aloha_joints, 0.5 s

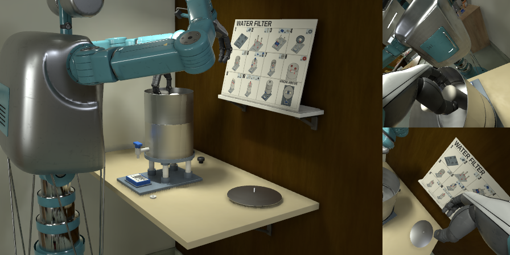R joints 107 53 -63 109 -99 95 -137, 490 -240 497, -1 0 -100, 99 17 -1, 47, tips 15 16 125, 24 77 125, 6 78 125. L joints 99 14 -83 65 125 -106 -100, 456 64 347, 0 0 -100, 93 37 1, 41, tips 15 -18 125, 24 -74 125, 6 -74 126. Torso joints 315. Base. Camera -395 -1467 618, 53 82 -23, 84 -54 1
[1.724, 0.239, -1.452, 1.131, 2.182, -1.855, -1.738, 0.43, 0.015, -0.018, 0.125, 0.024, -0.074, 0.125, 0.006, -0.074, 0.126, 1.871, 0.933, -1.102, 1.898, -1.727, 1.665, -2.389, 0.48, 0.015, 0.016, 0.125, 0.024, 0.077, 0.125, 0.006, 0.078, 0.125, 0.315, 0.000, 0.000, 0.000]

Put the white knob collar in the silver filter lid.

[1.709, 0.512, -1.443, 1.495, 2.135, -1.386, -1.075, 0.49, 0.016, -0.015, 0.125, 0.024, -0.077, 0.125, 0.006, -0.077, 0.126, 1.870, 0.934, -1.102, 1.898, -1.727, 1.663, -2.390, 0.49, 0.015, 0.016, 0.125, 0.024, 0.077, 0.125, 0.006, 0.078, 0.125, 0.315, 0.000, 0.000, 0.000]
